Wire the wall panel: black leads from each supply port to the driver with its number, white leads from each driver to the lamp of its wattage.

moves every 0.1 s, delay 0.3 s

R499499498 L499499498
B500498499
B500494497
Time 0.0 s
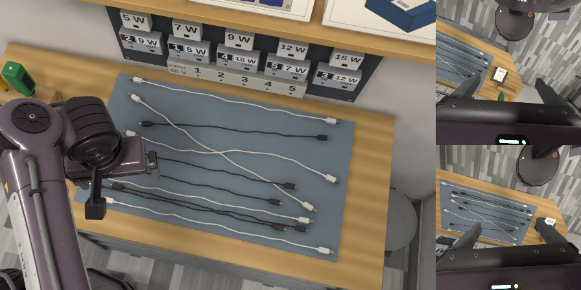C569 R460680300500600500401500486110e471614225 L375666298500600500401500486110e308597250

L500500499 B500487494
B499480491
L503500499 B499474488
B498468485
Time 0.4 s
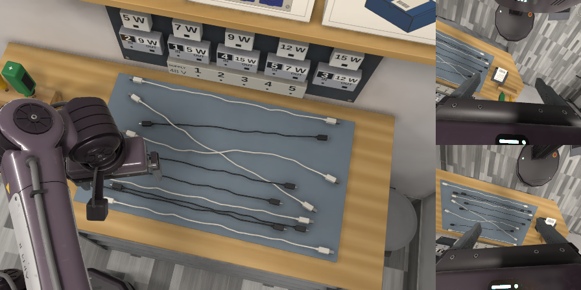C569 R463680299500600500401500487110e474614224 L378665298500600500401500487110e311597251

B498463483
B498459481
B498455479
B498452477
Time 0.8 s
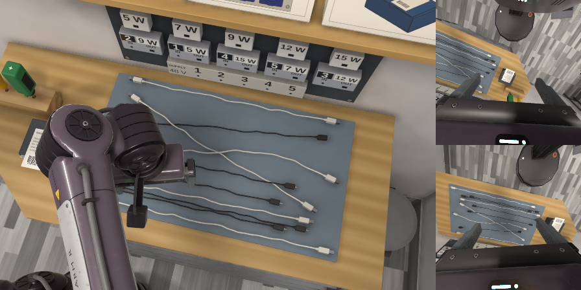C569 R481680296500600500400500491110e488614221 L396666299500600500400500491110e326597254

B497449476
B497446475
B497445474
B497445474
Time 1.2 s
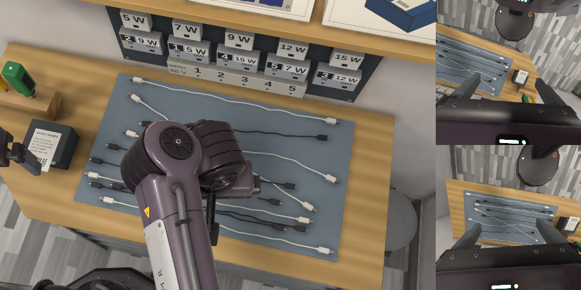C569 R507680290500600500400500498110e509614214 L422666299500600500400500498110e350597259

R498499499 B497445474
B497445475
B497447476
B497450477
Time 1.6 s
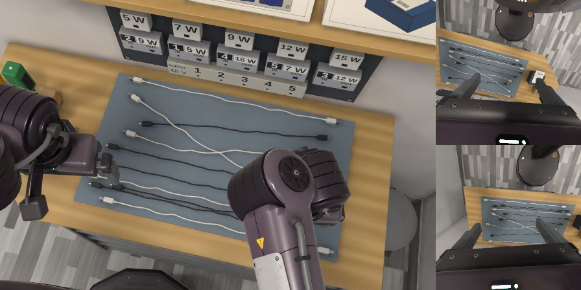C569 R537680281499600500400499506110e533614205 L454666296500600500400500506110e378597263

B498453478
B498457479
B498461481
B499467484
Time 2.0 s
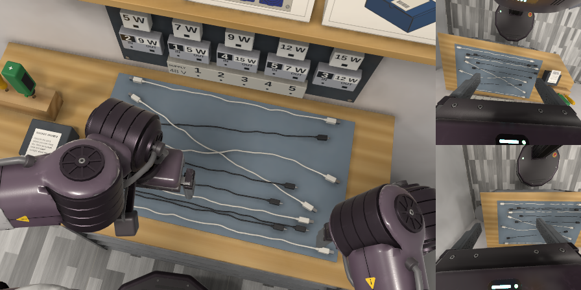C569 R561680271499600500401499513110e549614198 L479666292500600500401500513110e398597263

B499472487
B499477490
B499483492
B500490495
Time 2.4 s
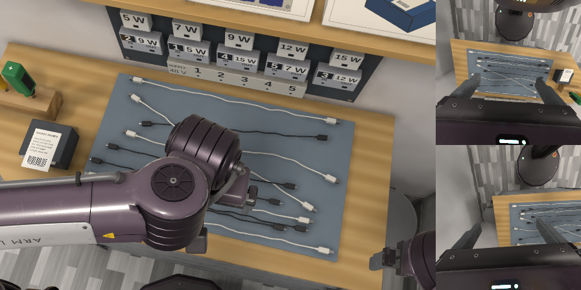C569 R580680262499600500402499518110e565614189 L499666287500600500402500518110e417597264

hold
hold
hold
hold
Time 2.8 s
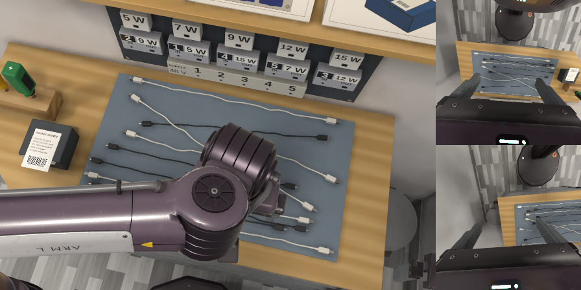C569 R588680259499600500402499520110e572614185 L507666285500600500402500520110e426597263

hold
hold
R500502498 L500502499
R498507499e500508501 L498508499e500509500
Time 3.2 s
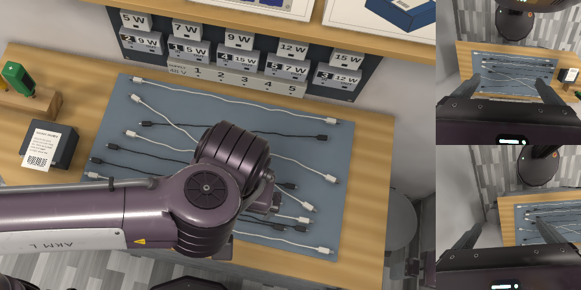C569 R586680259500600500402500520110e572614185 L506666286500600500402500520110e427597263

R497515500e500517502 L496516500e500518499
R497521500e501522501 L496522500e501522501
R498525499e503523500 L498525499e501522504
R499524499e503522500 L500524498e502521503
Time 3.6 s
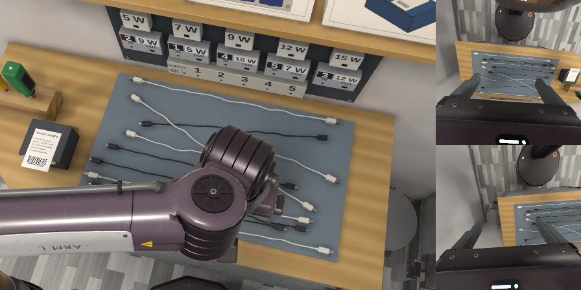C569 R587684259499600500402499520110e573618185 L506670285500600500402500520110e427601263

R499520499e501520501 L500519498e501520500
R499517499e499518501 L499517499e501519498
R498512499e496516502 L498512499e501518495
Re497508502 L497505499
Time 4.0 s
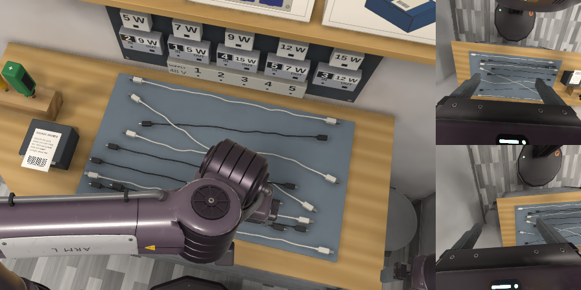C569 R587695259499600500402499520110e573628185 L506680285500600500402500520110e427611264

hold
hold
hold
hold
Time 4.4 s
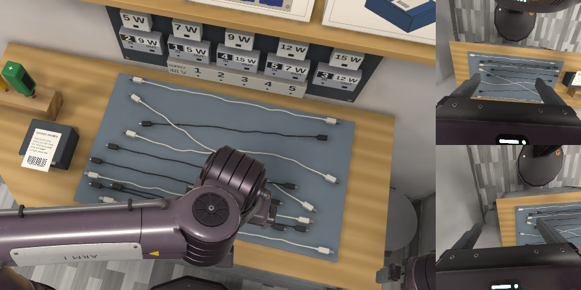C569 R587698259500600500402500520110e572632185 L506683286500600500402500520110e427615263

hold
R499500499500499500500
R501501501501496499500
R504504503502493499500
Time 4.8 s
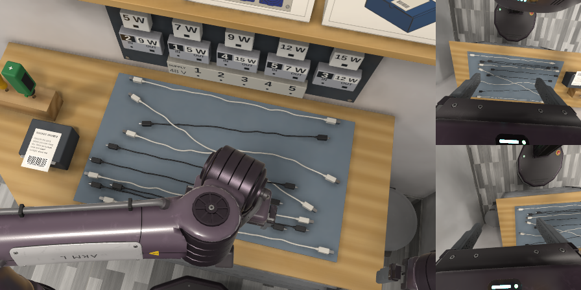C569 R587698259499600500402499520110e572632185 L506684286500600500402500520110e427615263

R506507505503489499500e511508500
R508509508504485498500e514510501
R510510511504482497500e515511501
R511512513505480496500e517513501
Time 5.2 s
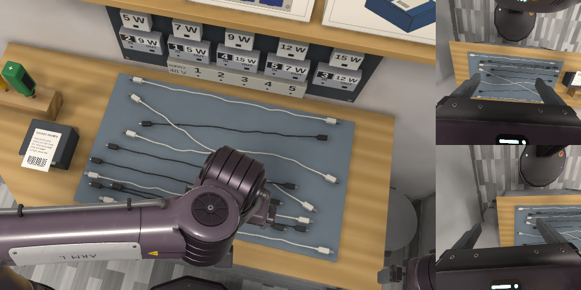C569 R589700261500600502400500509110e575634185 L506684285500600500402500520110e427615263

R511515517506477496500e519516501
R512517520507473495500e521519502
R512518523508471493500e522521503
R510518527508470491500e523523504 L499499499
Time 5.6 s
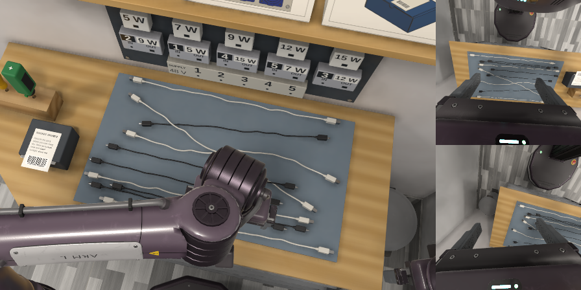C569 R594706267503599511403505478110e582640185 L506684286500600500402500520110e427615263

R508519531509469490500e523526507
R505520534510467489500e523528508
R502519537510466487500e523530510
R499518540511466484500e522531513
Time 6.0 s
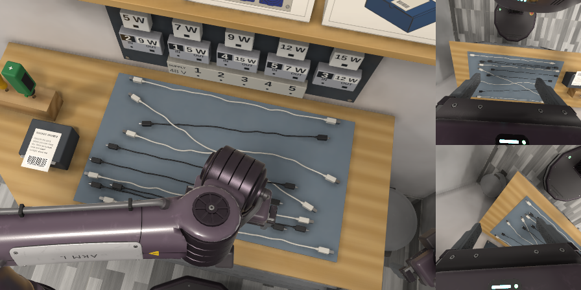C569 R599715280506597525424521438110e592650187 L506684285500600500402500520110e427615263

R496517542511467483500e521533515
R492515543511468482500e519533517
R488513544511469480500e518535519
R483510544512471478500e515533521
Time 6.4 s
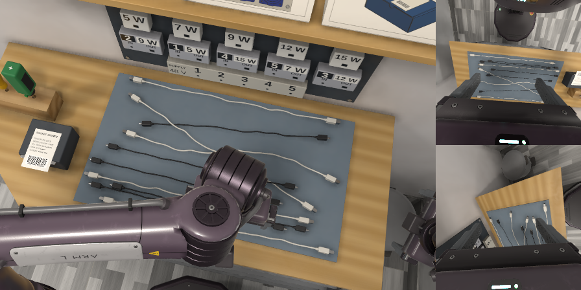C569 R599724298508589545471545415110e602664193 L506684286500600500402500520110e426615263

R480507543511473478500e513533523
R477504541510475477500e510532525
R475502538510477476500e507529525
R473501534509479476500e505529526
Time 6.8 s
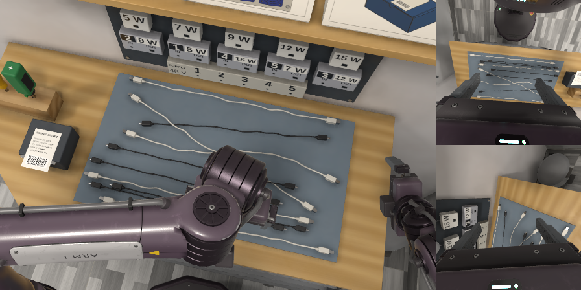C569 R593729317510577563526559424110e608679203 L506684286500600500402500520110e426615263

R472498532509481477500e503526525
R471496528508484477500e501524526
R471495524507486478500e498523526
R471495521506488479500e497521525
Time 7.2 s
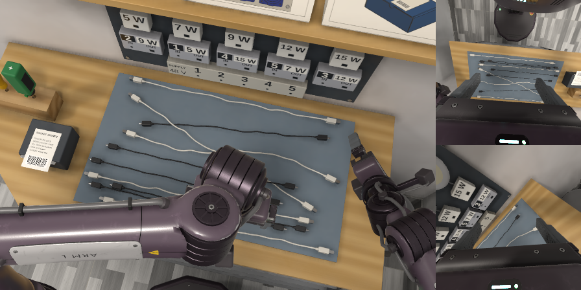C569 R581730333512563577568551448110e610692215 L506684286500600500402500520110e426615263

R473494518505490480500e495519525
R474493514504491482500e495516522
R476494511503493484500e495513520
R478494508502494485500e495512519
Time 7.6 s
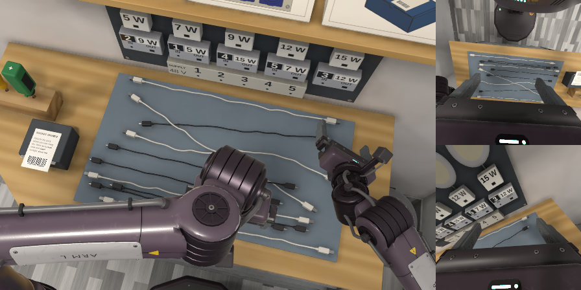C569 R571728342514552584588532465110e610699224 L506684286500600500402500520110e427615263

R481494507502495488500
R484495505502496490500
R488495503501497492500
R491497501500498494500
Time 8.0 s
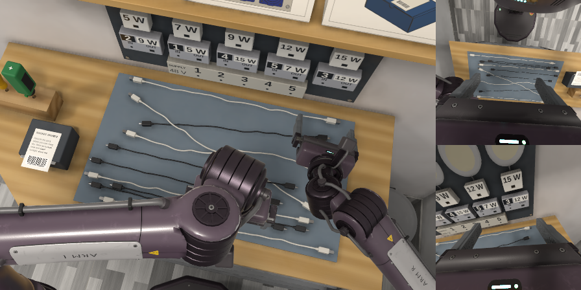C569 R560726348517544588597509477110e607707235 L506684286500600500402500520110e427615263

R494497500
R497498500501500499500
R498499499
R498500498500500500500
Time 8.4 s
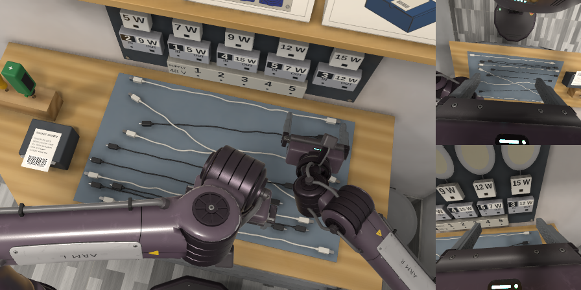C569 R556725349518541589598500480110e606708238 L506684286500600500402500520110e427615263

R499499499
hold
hold
L500501500500500499500
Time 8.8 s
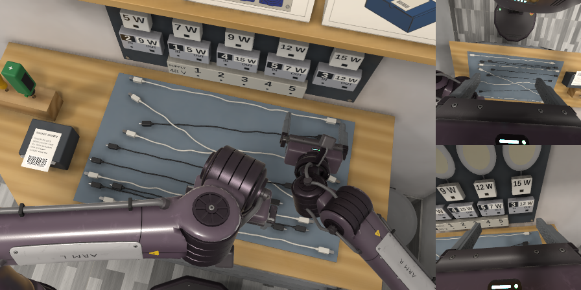C569 R556725349518541590598500480110e606708238 L506684285500600500402500520110e427615263

L502503501500499498500
L503504502500498497500
L505505504499498495500
R498499499 L507506505499497493500
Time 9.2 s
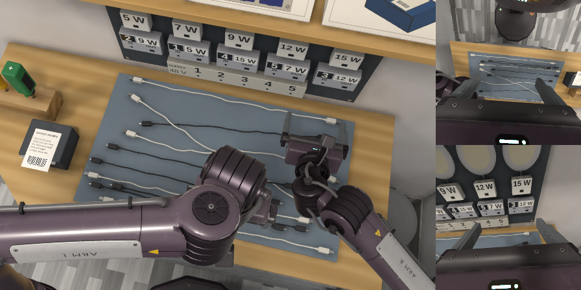C569 R556725349518541590598500480110e606708238 L507684286501600500402501519110e426616264

L509507505499496492500
L511507506498496491500e495512527
L513508507498494490500e494515531
L514508508497492488500e492518531
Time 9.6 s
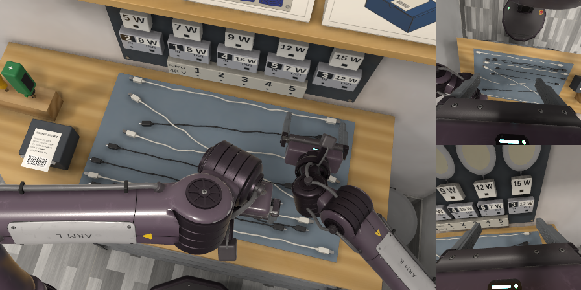C569 R556725349518541590598500480110e606708238 L511687288510599499402511515110e423618272

L516507509496491487500e490521532
L517505510495489485500e489525533
L517504512494487484500e487528533
L517502514493485483500e486532532
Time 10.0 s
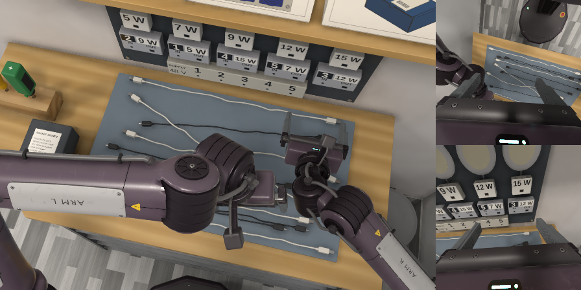C569 R556725349518541589598500480110e606708238 L517691292525597497403525505110e421624282

L516501517491483482500e484536531
L514499521490480481500e483539528
L511498525489478481500e482541525
L507498530488476481500e481544522
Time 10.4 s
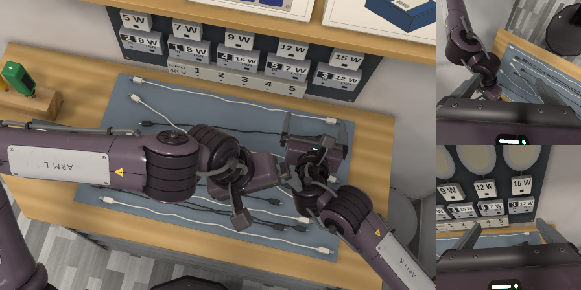C569 R556725349518541590598500480110e606708238 L526692300552585496417550477110e413640300

L503499534487474481500e480547518
L498500538486473482500e480547513
L491502543485472482500e479546508
L485505545485471482500e477545503
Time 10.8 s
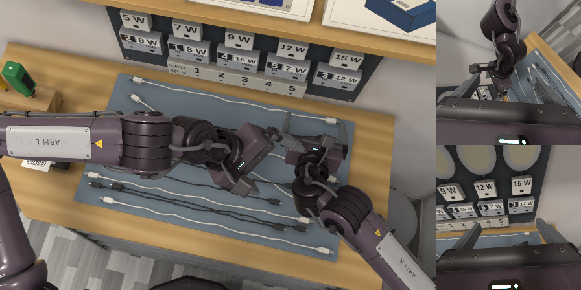C569 R556725349518541589598500480110e606708238 L530692313575566506449563441110e404659309

L478509547485469483500e477544499
L471512547486469484500e479542496
L466515545487470485500e477539491
L461519543487470486500e479537488
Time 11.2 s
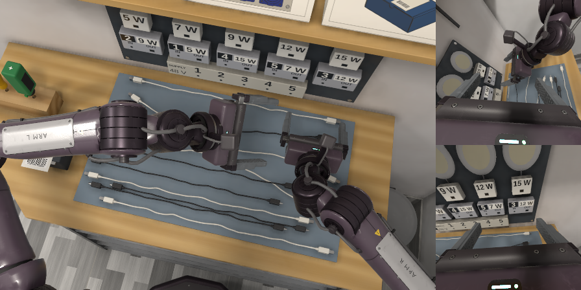C569 R556725349518541590598500480110e606708238 L523695333582548529499553415110e394679310

L457521540488470488500e481531487
L453523536490471489500e482527484
L452523530491472490500e482524484
L451523525492473491500e484520484
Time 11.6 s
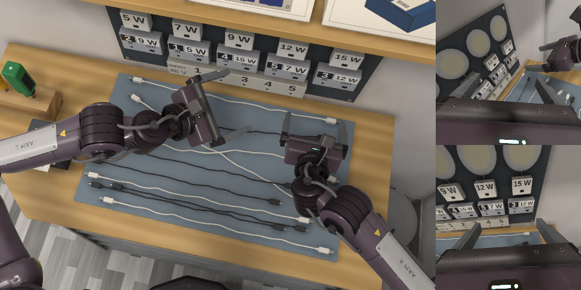C569 R556725349518541590598500480110e606708237 L506703353572540557549530418110e384695305

L452522520494475492500e485517483
L454521516495478493500e486514483
L457518511496480495500e488511486
L461516508497482496500e491508488
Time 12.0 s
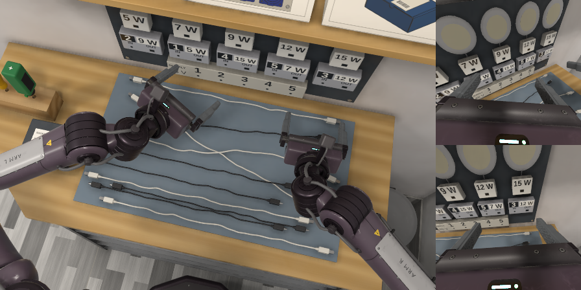C569 R556725349518541590598500480110e606708237 L484714365549539578581512443110e376704297

L466514505498484496500e492507489
L471511503499487497500e493506490
L476508501499489498500e495505493
L481506500499492499500e497503495
